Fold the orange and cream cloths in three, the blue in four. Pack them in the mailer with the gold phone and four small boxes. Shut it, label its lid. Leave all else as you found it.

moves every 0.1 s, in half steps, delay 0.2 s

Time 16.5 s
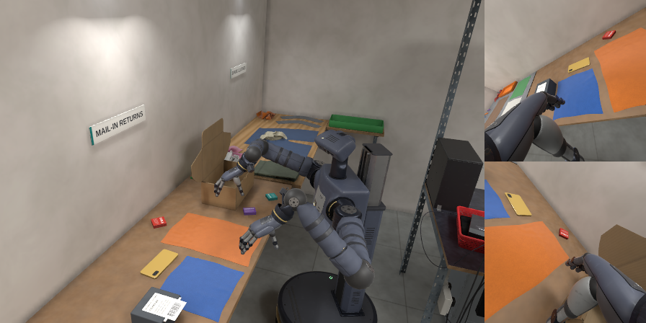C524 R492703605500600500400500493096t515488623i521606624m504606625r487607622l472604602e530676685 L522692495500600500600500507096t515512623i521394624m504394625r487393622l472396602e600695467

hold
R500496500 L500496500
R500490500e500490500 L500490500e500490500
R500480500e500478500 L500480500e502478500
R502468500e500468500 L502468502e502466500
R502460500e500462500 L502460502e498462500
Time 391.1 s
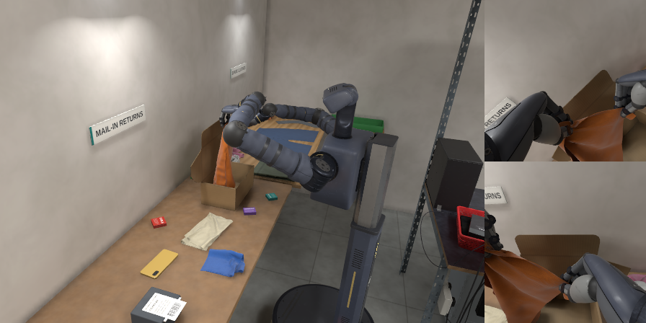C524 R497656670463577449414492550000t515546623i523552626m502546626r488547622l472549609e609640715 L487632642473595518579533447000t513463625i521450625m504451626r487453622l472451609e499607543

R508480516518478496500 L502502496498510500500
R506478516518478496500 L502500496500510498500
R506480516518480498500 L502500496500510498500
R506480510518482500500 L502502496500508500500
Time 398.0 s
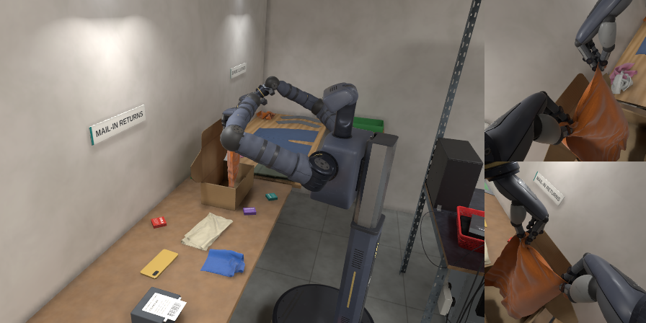C524 R506633685476597496404476485000t515547623i522553626m502547626r488547622l472549609e610627714 L492638649483597518566524429000t513462625i521450625m504451626r487453622l472451609e497611545

R522506494500500496500 L512510494496498496500
R522506494500500496500 L512510496496498496500
R524508494500500496500 L512510496494500498500
R524508494500500496500 L512510496496500498500
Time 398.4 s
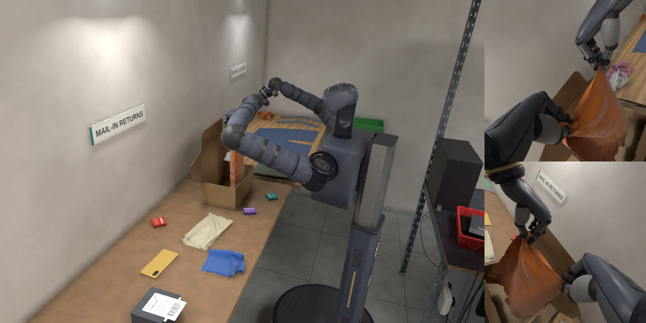C524 R510634684478597497404478485000t515547623i522553626m502547626r488547622l472549609e612627714 L495639649485597516566522428000t513462625i521450625m504451626r487453622l472451609e497611546

R524506494500500494500 L512510494496498498500
R524506494e516494502 L512510494496498498500
R522508494500502496500 L512512494496500498500
R514512498 L506516496
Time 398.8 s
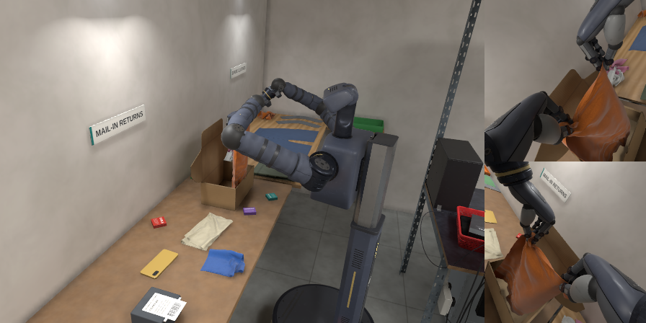C524 R515636682481598497403481485000t515547623i522553627m502547626r488547622l472549609e615627715 L498641648487598514567519428000t513462625i521450625m504451626r487453622l472451609e497611546

R504516502 L500520498498498498500
R498520502 L496522498
R496520502 L494522498
R498512502 L496516498
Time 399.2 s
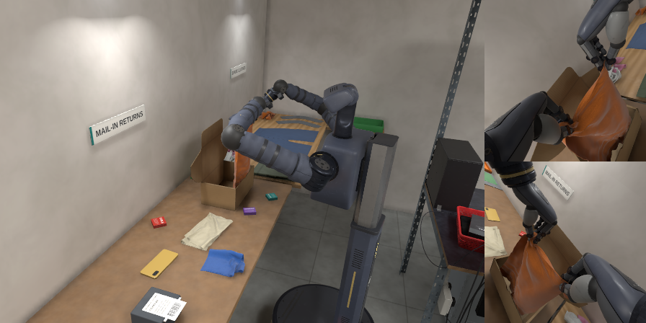C524 R518639681483598498403482485000t515547623i522553627m502547626r488547622l472549609e617628716 L500645648488599513567517428000t513462625i521450625m504451626r487453622l472451609e496613547

hold
R502500502498500500500
hold
hold
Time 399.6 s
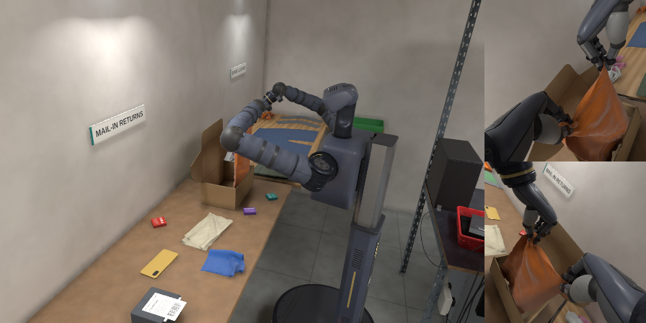C524 R518642681483598498403483485000t515547623i522553627m502547626r488547622l472549609e617628716 L500647648488599512567517428000t513462625i521450625m504451626r487453622l472451609e496613547

hold
hold
hold
hold
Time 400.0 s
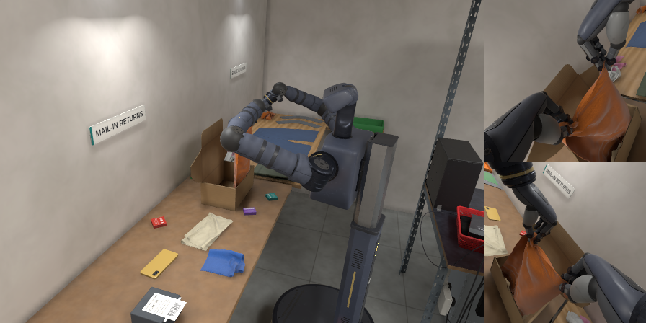C524 R518642681483598497403483485000t515547623i522553627m502547626r488547622l472549609e618629716 L500647648488599512567517428000t513462625i521450625m504451626r487453622l472451609e496613547

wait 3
R496504504500500502500 L494506498500500502500
R492510504 L490512498502500504500
R490514506498500504500 L488514500
R490514506 L488514500502498502500
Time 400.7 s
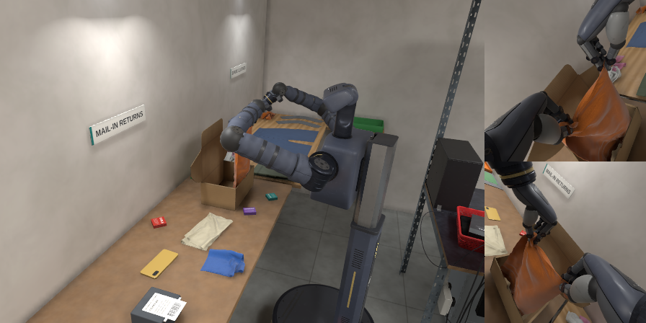C524 R517642681482598497403482485000t515547623i522553627m502547626r488547622l472549609e617629716 L499647648488598513567518428000t513462625i521450625m504451626r487453622l472451609e496614547

R492512506498500504500 L490514500502498502500
R492512504 L490514500502500504500
R490512504500502504500 L490514500502500504500
R490514506498502504500 L490514500
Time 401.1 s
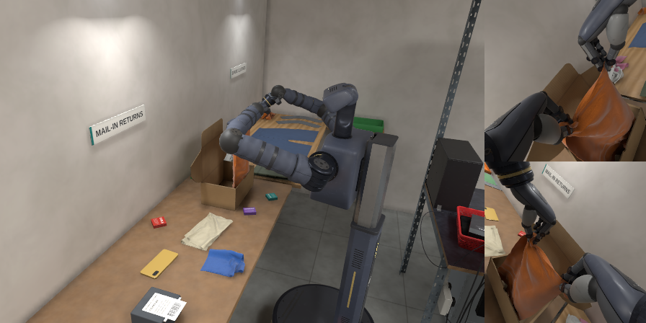C524 R515645682480598496403479485000t515547623i522553627m502547626r488547622l472549609e617631716 L497650648486598515566521428000t513462625i521450625m504451626r487453622l472451609e495616546

R490514506498500504500 L490514500502500502500
R490514506498500504500 L490514500502500504500
R490512506498500506500 L488514500504498504500
R488512506498500506500 L488512500504498504500e498502494
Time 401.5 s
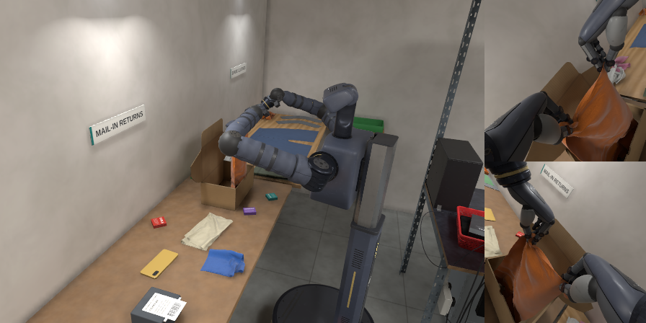C524 R512648683477597496404477485000t515547623i522553626m502547626r488547622l472549609e617633717 L495653649484597517566523428000t513462625i521450625m504451626r487453622l472451609e494618545

R486510506498502506500 L488512500504498506500
R486510506498502508500 L486512500504498506500
R486512506498500508500 L486514502506498504500
R486512508498500508500 L486512502506500504500
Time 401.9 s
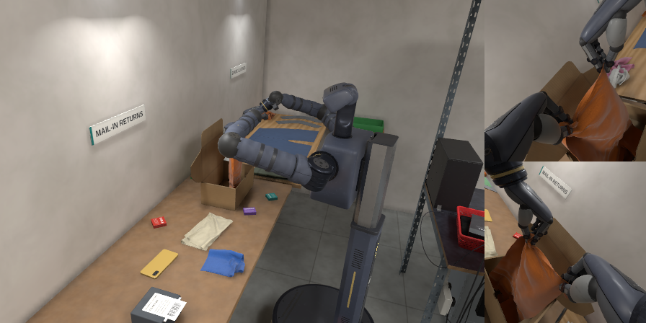C524 R510650684473596496405473486000t515547623i522553626m502547626r488547622l472549609e617635717 L493655649481596520565527429000t513462625i521450625m504451626r487453622l472451609e494619545

R484510506498502508500 L486512500504500506500
R486510506498502508500 L488512500504498506500
R486510506498500508500 L488512502504498506500
R486510508498500508500 L488512502504498506500
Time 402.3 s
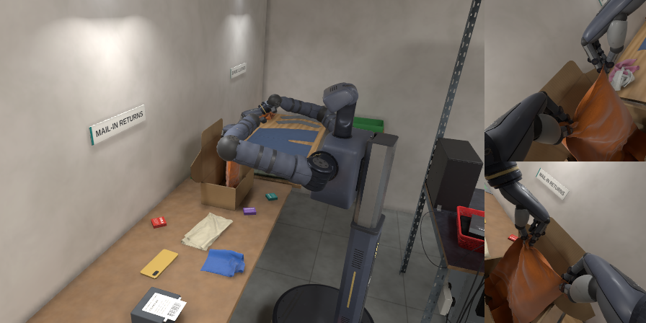C524 R506653685467594495407467486000t515546623i522553626m502547626r488547622l472549609e617638717 L490657650477594524564533431000t513462625i521450625m504451626r487453622l472451609e493622544

R486510506498502506500 L486514502504498504500
R486510506498502506500 L486514500506498504500
R486510506498500508500 L486512500506500506500
R486512506498500508500 L488512500504500506500
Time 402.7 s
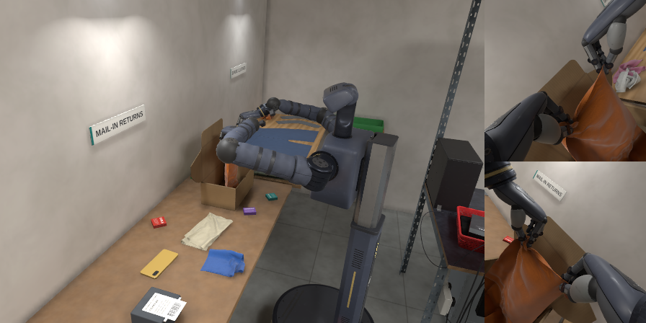C524 R503655686463593495408463487000t515546623i522553626m502547626r488547622l472549609e617639717 L488659651474593527564537432000t513462625i521450625m504451626r487453622l472451609e492624543

R486510506498502508500 L488512502504498506500
R486510506498502508500 L488512502504498504500
L492508500
R498502502
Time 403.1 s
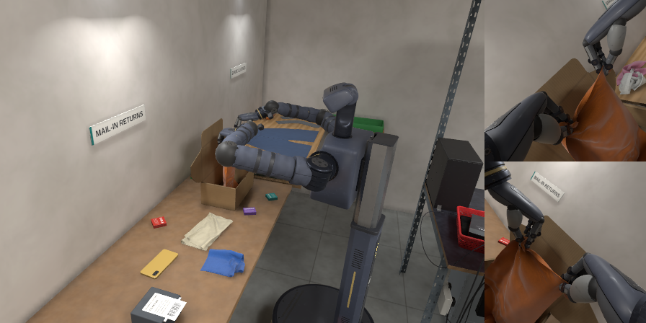C524 R499658687458590494410457488000t515546623i522553626m502547626r488547622l472549609e616642717 L485662652470590530562543434000t513462625i521450625m504451626r487453622l472451609e492627543

hold
hold
hold
L498502500
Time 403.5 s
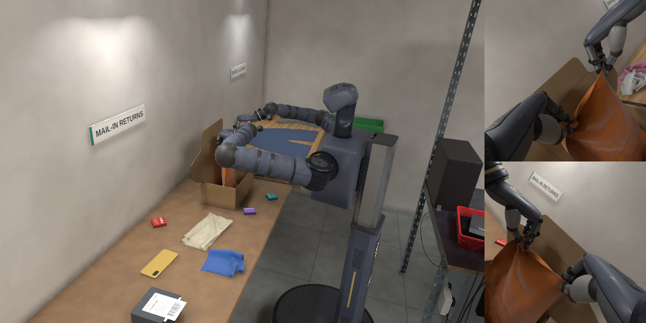C524 R499658687457590494411456488000t515546623i522553626m502547626r488547622l472549609e616643717 L484662652470590531562543435000t513462625i521450625m504451626r487453622l472451609e492628542

hold
hold
hold
hold
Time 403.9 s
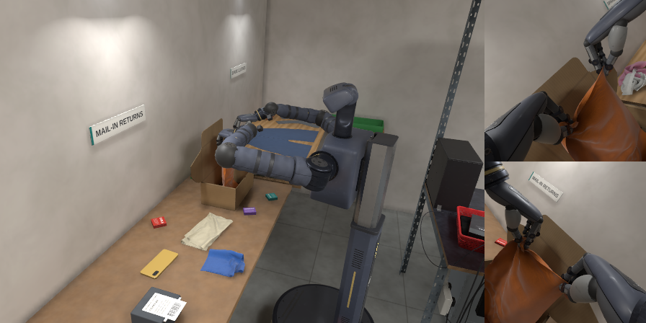C524 R499658687457590494411456488000t515546623i522553626m502547626r488547622l472549609e616643717 L484663652470590531562543435000t513462625i521450626m504451626r487453622l472451609e492628543

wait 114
R496504502498500504500 L496506500504500504500
R492510504498500506500 L490512502506498506500
R490514506498500508500e502508500 L488514502506498506500
R488514504498500508500e502508500 L488514502506500506500
R490514504498502510500e502510500 L490514502506500506500
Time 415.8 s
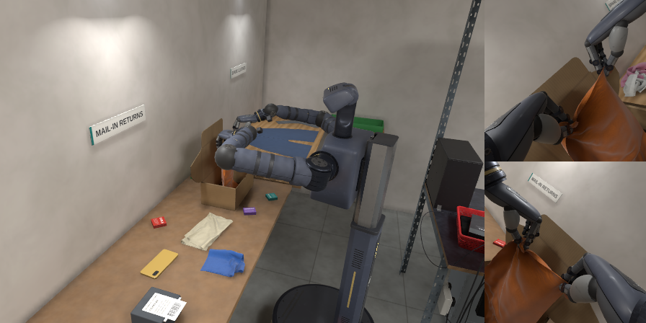C524 R497660688453588494413453488000t515546623i522553626m502547626r488547622l472549609e616644717 L482664653467588534561548437000t513462625i521450625m504451626r487453622l472451609e491630542

R490514504498502510500 L490514500506498506500e498512496
R490514506498500508500 L490514502506498506500e498512498
R490512504498500508500 L490512502506500506500e498514498
R490512504498500508500 L488514502506500506500e498518496
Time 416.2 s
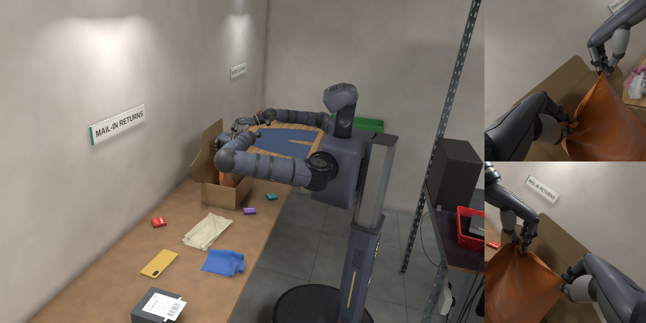C524 R494663689448585493416447489000t515546623i522553626m502547626r488547622l472549609e616646717 L480667654463585538559553439000t513462625i521450625m504451626r487453622l472451609e491633542

R490514504498500508500 L488514502506498506500e498518498
R488514504498502510500 L490514502506498506500e498518498
R488512504498502510500 L490512502506500506500
R490514504498500508500 L490514502506500506500
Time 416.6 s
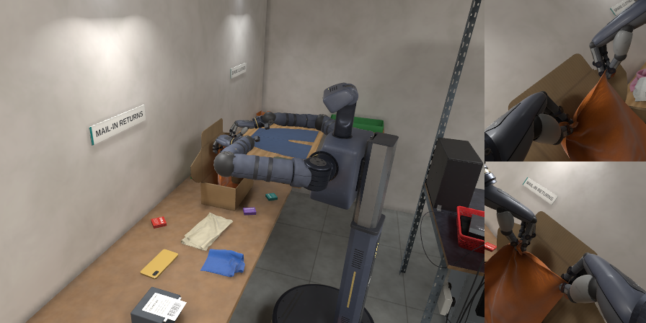C524 R492666690442581493419442490000t515546623i522553626m502547626r488547622l472549609e616650717 L478670654459581542557558442000t513462625i521450625m504451626r487453622l472451609e490637542

R490514504500500508500 L490512502506500506500
R490514504500500508500 L490514504506500506500
R490514504498500508500 L490512504506498506500
R490512504498500510500 L490514502506498506500
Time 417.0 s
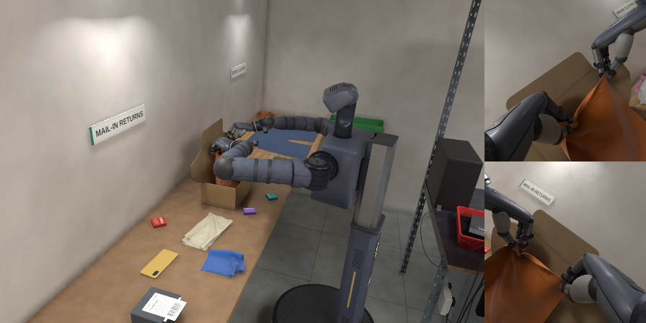C524 R489669691438578492423437491000t515546623i522553626m502547626r488547622l472549609e615654716 L475673655456577545554563445000t513462625i521450625m504451626r487453622l472451609e490641541

R490512504498500508500 L490512502506500506500
R494508502
R498502500500500502500
hold
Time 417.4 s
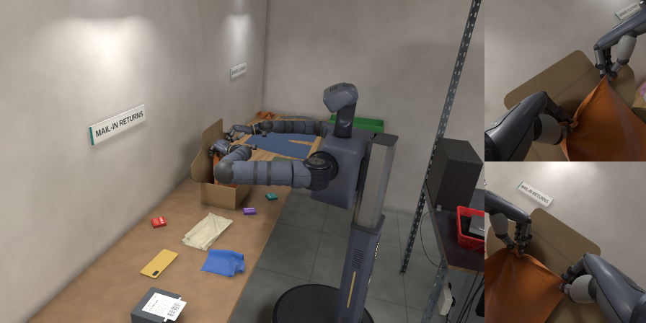C524 R487672692434575492426434491000t515546623i522553626m502547626r488547622l472549609e614657715 L473675656453574548552567447000t513462625i521450625m504451626r487453622l472451609e490644542

hold
L500500500
hold
hold
